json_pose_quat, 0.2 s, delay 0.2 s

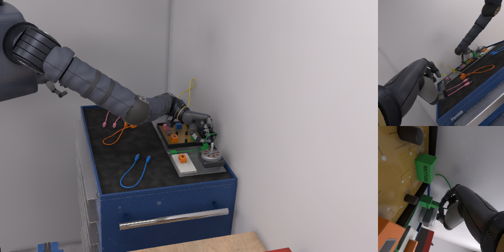R 567 -453 61, -41 -80 -43, 88 -47 3, 0, tips 17 38 106, 19 52 108, 7 45 62, -10 43 56, -22 42 51. L 366 115 123, 50 -55 -67, -44 50 -74, 8, tips 17 -30 106, 18 -64 108, 6 -43 74, -10 -40 66, -21 -39 60. Base. Camera -522 -1375 841, 65 61 -45, 70 -71 6
{"right": {"position": [0.567, -0.453, 0.061], "rotation": [0.286, 0.731, 0.427, -0.449], "gripper": 0.000, "thumb": [0.017, 0.038, 0.106], "index": [0.019, 0.052, 0.108], "middle": [0.007, 0.045, 0.062], "ring": [-0.010, 0.043, 0.056], "little": [-0.022, 0.042, 0.051]}, "left": {"position": [0.366, 0.115, 0.123], "rotation": [0.148, -0.327, 0.853, -0.379], "gripper": 0.008, "thumb": [0.017, -0.030, 0.106], "index": [0.018, -0.064, 0.108], "middle": [0.006, -0.043, 0.074], "ring": [-0.010, -0.040, 0.066], "little": [-0.021, -0.039, 0.060]}, "base": [0.000, 0.000, 0.000]}

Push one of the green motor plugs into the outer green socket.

{"right": {"position": [0.567, -0.449, 0.053], "rotation": [0.283, 0.729, 0.431, -0.451], "thumb": [0.021, 0.060, 0.090], "index": [0.024, 0.031, 0.091], "little": [-0.021, 0.041, 0.051]}, "left": {"position": [0.367, 0.114, 0.123], "gripper": 0.009, "thumb": [0.017, -0.030, 0.107], "index": [0.017, -0.064, 0.108]}}
